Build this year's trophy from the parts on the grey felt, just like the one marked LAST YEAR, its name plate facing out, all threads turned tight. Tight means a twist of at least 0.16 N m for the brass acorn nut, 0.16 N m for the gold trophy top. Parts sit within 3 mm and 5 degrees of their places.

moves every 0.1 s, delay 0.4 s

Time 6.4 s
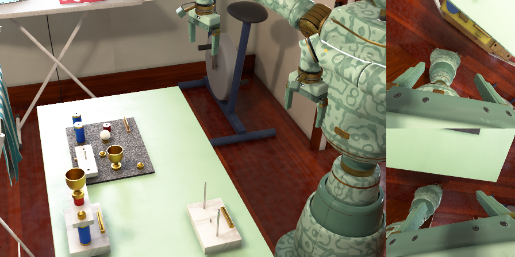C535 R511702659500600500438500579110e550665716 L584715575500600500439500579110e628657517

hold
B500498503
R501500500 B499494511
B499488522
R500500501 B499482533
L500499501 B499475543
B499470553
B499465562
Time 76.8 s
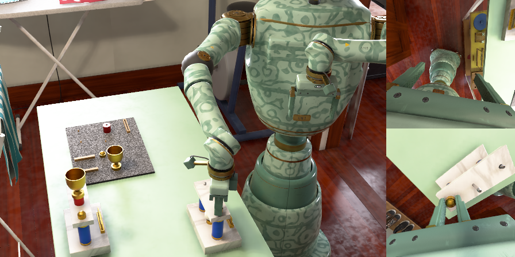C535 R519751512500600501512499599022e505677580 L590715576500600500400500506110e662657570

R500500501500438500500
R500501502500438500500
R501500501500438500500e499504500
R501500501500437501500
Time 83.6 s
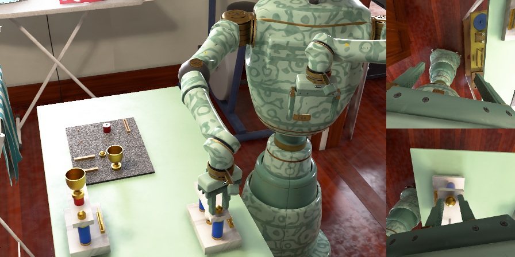C535 R519750512500600500422500438033e503684581 L590715576500600500400500506110e662657570

R501499500499437500500
R501499501500438500500
R500500500500438500500
R500500500499438500500e500504500
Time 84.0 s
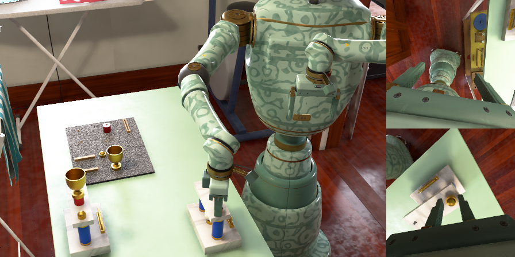C535 R519750512500600501501501400033e503687582 L590715576500600500400500506110e662657570

R500500500499438500500
R500499500499438500500
R500500501500442500500
R500500501500463500500
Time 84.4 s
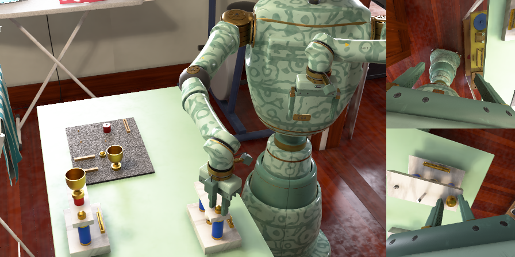C535 R519750512500600501578500438033e503690582 L590715576500600500400500506110e662657570

R500499500500485500500
hold
hold
R500500501500526500467
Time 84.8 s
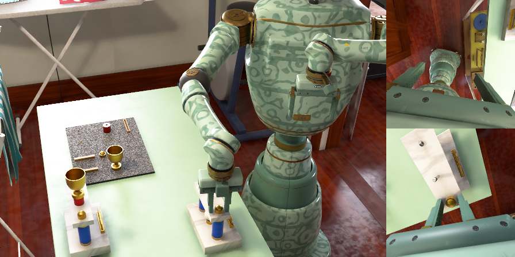C535 R519750512500600500599500517033e503692582 L590715576500600500400500506110e662657570

R500500501500550500500e497493500
R500499501500562500500
R499499501500562501500
R499499501500562501500
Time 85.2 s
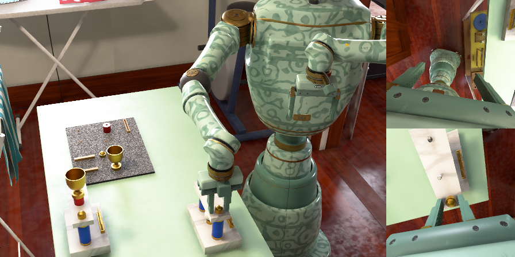C535 R519750512500600500597500523033e504692582 L590715576500600500400500506110e662657570

R499499501500562500500
R499499501500563500500
R499499501500563500500e500491498
R499499501500563500500
